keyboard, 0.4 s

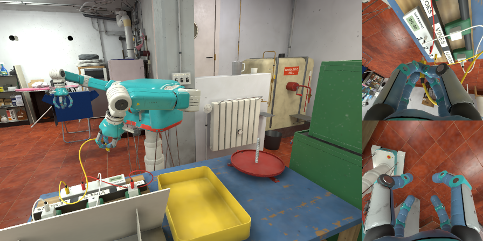R -796 281 1289, 0 100 0, -32 0 95, 48, tips 0 -31 123, 31 0 123, 0 30 123, -30 0 123. L -283 301 676, -38 88 28, 56 46 -68, 3, tips 0 2 120, 5 0 122, 0 -15 121, -14 0 121. Base. Camera 569, -1 30 95, 100 3 0

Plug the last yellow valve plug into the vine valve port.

L> a39 f69 s52 k7 e6 j16 x3
